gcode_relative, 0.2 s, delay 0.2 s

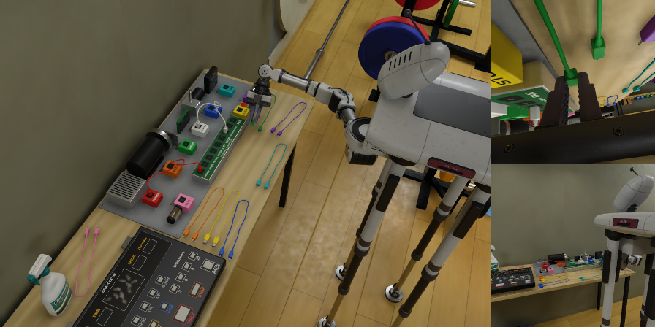R 742 -206 897, -5 69 -73, -100 -7 0, 13. Base. Camera 209 1309 2415, 23 -62 -75, -92 -39 4

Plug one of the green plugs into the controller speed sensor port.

G91 G1 X-7.0 Y32.7 Z15.5 A-7.3 B-1.5 C7.2 S0.0
